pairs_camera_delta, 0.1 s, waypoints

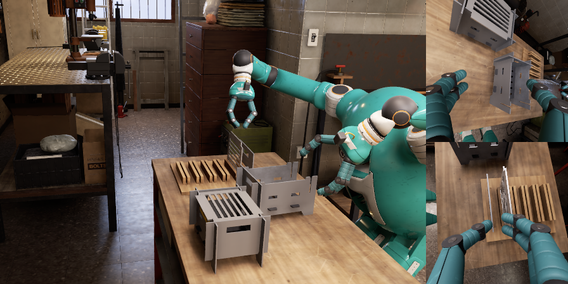R 97 -63 1441, -5 99 -16, -97 -8 -21, 14, tips 0 -16 145, 12 15 147, -12 15 147. L 249 70 1005, -65 57 50, -29 -80 53, 99, tips 0 59 146, 12 -58 146, -12 -57 147. Base. Camera 571, 3 -95 -32

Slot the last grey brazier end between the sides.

R: position x=+5 y=+21 z=-3 rotation rx=-0.1 ry=+0.0 rz=+0.5 grip=-1 thumb thumb_x=+0 thumb_y=+1 thumb_z=+0 index index_x=+0 index_y=+0 index_z=+0 | L: position x=+0 y=+0 z=+0 rotation rx=-0.4 ry=+0.2 rz=+0.0 grip=+1 thumb thumb_x=+0 thumb_y=+1 thumb_z=+0 index index_x=+0 index_y=-1 index_z=+1 middle middle_x=+0 middle_y=+0 middle_z=+0 | base forward=+0 left=+0 turn_left=+0.0
